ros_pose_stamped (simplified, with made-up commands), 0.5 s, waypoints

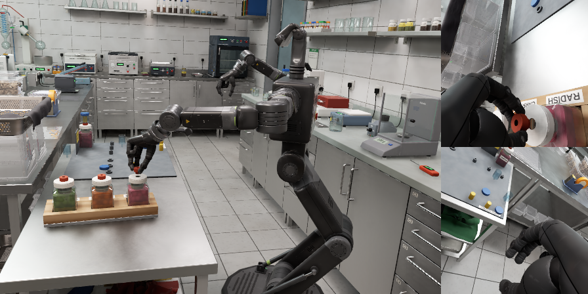R 397 -336 304, 0 0 -100, 97 25 0, 30, tips 15 25 125, 24 69 126, 6 69 125, -10 40 66, -21 39 60. L 420 605 162, 19 28 -94, -90 44 -5, 16, tips 14 -29 124, 24 -60 126, 6 -59 125, -10 -43 56, -22 -42 51. Base. Camera -187 1714 585, 27 -93 -26, -95 -29 5
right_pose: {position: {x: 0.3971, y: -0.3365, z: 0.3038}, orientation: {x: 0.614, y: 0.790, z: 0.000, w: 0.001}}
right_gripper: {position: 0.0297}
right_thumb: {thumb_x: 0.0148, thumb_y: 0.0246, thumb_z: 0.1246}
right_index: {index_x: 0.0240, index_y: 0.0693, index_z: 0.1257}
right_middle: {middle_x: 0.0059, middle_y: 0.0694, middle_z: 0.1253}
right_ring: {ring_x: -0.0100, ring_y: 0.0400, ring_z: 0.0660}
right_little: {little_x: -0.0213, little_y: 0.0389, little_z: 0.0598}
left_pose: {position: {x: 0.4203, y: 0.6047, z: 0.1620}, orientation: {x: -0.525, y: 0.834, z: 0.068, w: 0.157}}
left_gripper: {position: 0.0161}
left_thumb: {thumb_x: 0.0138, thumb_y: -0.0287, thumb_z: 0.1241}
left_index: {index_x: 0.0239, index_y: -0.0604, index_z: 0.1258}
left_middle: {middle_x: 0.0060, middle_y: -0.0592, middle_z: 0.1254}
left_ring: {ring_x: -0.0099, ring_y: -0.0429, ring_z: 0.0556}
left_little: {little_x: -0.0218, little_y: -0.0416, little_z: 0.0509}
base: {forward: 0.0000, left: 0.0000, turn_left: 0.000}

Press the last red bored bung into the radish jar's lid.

right_pose: {position: {x: 0.3973, y: -0.3364, z: 0.3037}, orientation: {x: 0.614, y: 0.790, z: 0.000, w: 0.000}}
right_gripper: {position: 0.0301}
right_thumb: {thumb_x: 0.0150, thumb_y: 0.0243, thumb_z: 0.1250}
right_index: {index_x: 0.0240, index_y: 0.0694, index_z: 0.1257}
right_middle: {middle_x: 0.0058, middle_y: 0.0695, middle_z: 0.1254}
right_ring: {ring_x: -0.0103, ring_y: 0.0408, ring_z: 0.0653}
right_little: {little_x: -0.0210, little_y: 0.0389, little_z: 0.0599}
left_pose: {position: {x: 0.4222, y: 0.6078, z: 0.1550}, orientation: {x: -0.539, y: 0.842, z: -0.011, w: 0.028}}
left_gripper: {position: 0.0012}
left_thumb: {thumb_x: 0.0159, thumb_y: -0.0379, thumb_z: 0.1221}
left_index: {index_x: 0.0225, index_y: -0.0529, index_z: 0.1234}
left_middle: {middle_x: 0.0060, middle_y: -0.0580, middle_z: 0.1250}
left_ring: {ring_x: -0.0100, ring_y: -0.0431, ring_z: 0.0553}
left_little: {little_x: -0.0214, little_y: -0.0416, little_z: 0.0510}
base: {forward: 0.0002, left: 0.0000, turn_left: 0.000}
